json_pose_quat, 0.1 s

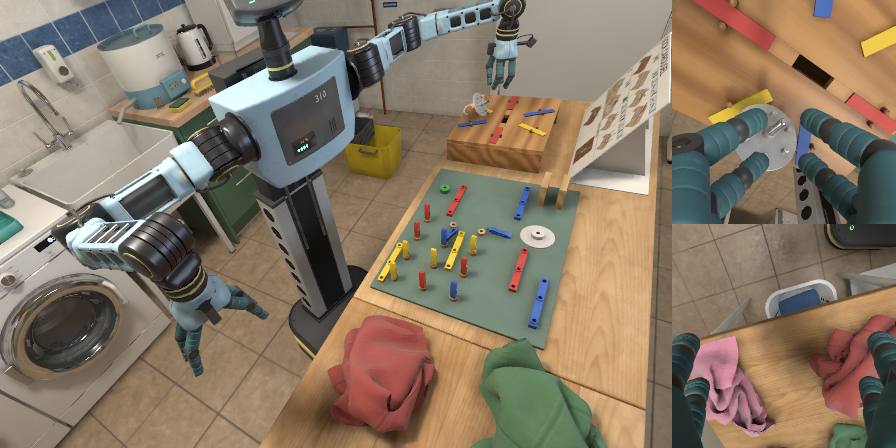R 361 -440 258, 0 0 -100, 0 100 0, 112, tips 19 -66 131, 19 66 131, -19 66 131, -19 -66 131. L 232 656 196, -4 -8 -100, 75 -66 2, 22, tips 19 19 131, 19 -19 131, -19 -19 131, -19 19 131. Base. Camera 796 -450 776, -62 40 -68, 67 71 -19
{"right": {"position": [0.361, -0.440, 0.258], "rotation": [0.001, 0.000, -1.000, 0.000], "gripper": 0.112, "thumb": [0.019, -0.066, 0.131], "index": [0.019, 0.066, 0.131], "middle": [-0.019, 0.066, 0.131], "ring": [-0.019, -0.066, 0.131]}, "left": {"position": [0.232, 0.656, 0.196], "rotation": [0.027, 0.911, 0.410, -0.035], "gripper": 0.022, "thumb": [0.019, 0.019, 0.131], "index": [0.019, -0.019, 0.131], "middle": [-0.019, -0.019, 0.131], "ring": [-0.019, 0.019, 0.131]}, "base": [0.000, 0.000, 0.000]}

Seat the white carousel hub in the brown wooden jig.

{"left": {"position": [0.241, 0.652, 0.187], "rotation": [0.012, 0.977, 0.206, -0.057], "index": [0.019, -0.020, 0.131]}}
